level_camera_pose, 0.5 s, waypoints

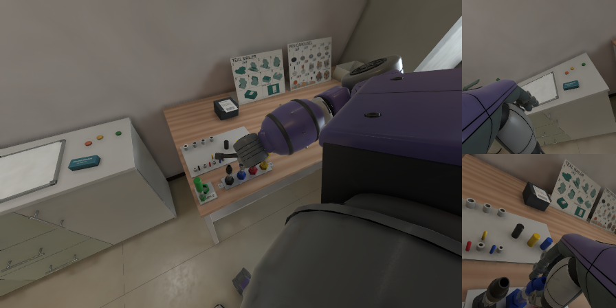R 44 481 357, 0 100 0, 11 0 99, 15, tips 13 30 124, 25 59 126, 6 61 125, -10 43 55. L -469 133 18, 0 100 0, 71 0 -71, 96, tips 15 12 123, 21 -106 124, 4 -106 125, -13 -107 122. Base. Head -45 50. Camera 578, 0 77 64, 100 0 0
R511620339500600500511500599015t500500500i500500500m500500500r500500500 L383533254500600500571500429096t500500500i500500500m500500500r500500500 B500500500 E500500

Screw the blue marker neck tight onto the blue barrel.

R511620339500600500510500599020t499497500i500503500m502503500
